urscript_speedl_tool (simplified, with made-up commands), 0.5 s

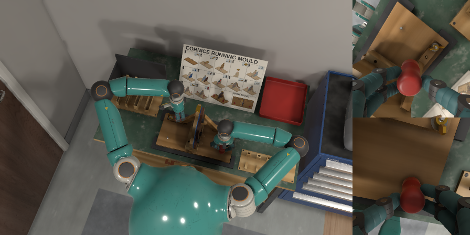R 167 1640 635, 2 100 1, 100 -2 1, 23, tips 0 -21 145, 12 20 146, -12 19 146. L -44 1525 763, 1 100 0, -30 0 95, 24, tips 0 20 145, 12 -21 146, -12 -20 146. Base. Camera 1718, -3 90 44, 100 3 0

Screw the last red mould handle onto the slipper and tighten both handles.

right: speedl(in_tool([0.000, 0.000, 0.000, 0.00, 0.00, 0.00]), a=5)
right: rq_move(238)
right: set_thumb([0.000, 0.000, 0.000])
right: set_index([0.000, 0.000, 0.000])
right: set_middle([0.000, 0.000, 0.000])
left: speedl(in_tool([0.122, -0.047, 0.157, 0.00, -0.01, 0.05]), a=5)
left: rq_move(237)
left: set_thumb([0.000, 0.000, 0.000])
left: set_index([0.000, 0.000, 0.000])
left: set_middle([0.000, 0.000, 0.000])
set_base([0.000, 0.000, 0.000])
